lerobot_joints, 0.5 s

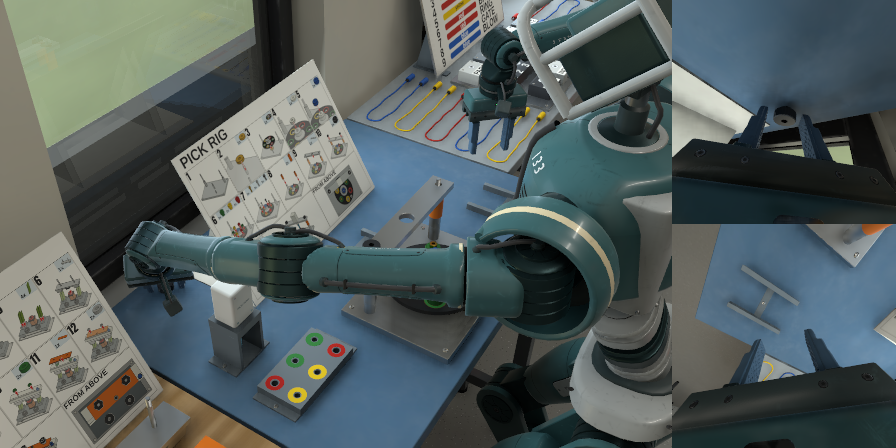R joints 118 75 -118 131 -85 85 -81, 332 -292 938, 0 0 -100, 70 71 0, 56. L joints 86 26 -121 35 -38 47 126, 692 271 820, 36 -35 -86, 71 71 0, 44. Torso joints 356. Base. Camera -139 934 1780, 44 -64 -63, -83 -56 -1
{"right_j1.pos": 118.5, "right_j2.pos": 74.7, "right_j3.pos": -117.7, "right_j4.pos": 131.3, "right_j5.pos": -84.9, "right_j6.pos": 85.2, "right_j7.pos": -80.9, "right_grip.pos": 51, "left_j1.pos": 86.0, "left_j2.pos": 26.4, "left_j3.pos": -121.1, "left_j4.pos": 35.4, "left_j5.pos": -38.3, "left_j6.pos": 47.4, "left_j7.pos": 126.0, "left_grip.pos": 40, "t1.pos": 355.6, "forward.pos": 0.0, "left.pos": 0.0, "turn_left.pos": 0.0}

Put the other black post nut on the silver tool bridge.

{"right_j1.pos": 118.5, "right_j2.pos": 74.7, "right_j3.pos": -117.7, "right_j4.pos": 131.3, "right_j5.pos": -84.9, "right_j6.pos": 85.2, "right_j7.pos": -80.9, "right_grip.pos": 51, "left_j1.pos": 86.1, "left_j2.pos": 26.2, "left_j3.pos": -121.3, "left_j4.pos": 35.2, "left_j5.pos": -38.5, "left_j6.pos": 47.6, "left_j7.pos": 126.2, "left_grip.pos": 14, "t1.pos": 355.6, "forward.pos": -0.1, "left.pos": 0.0, "turn_left.pos": 0.0}
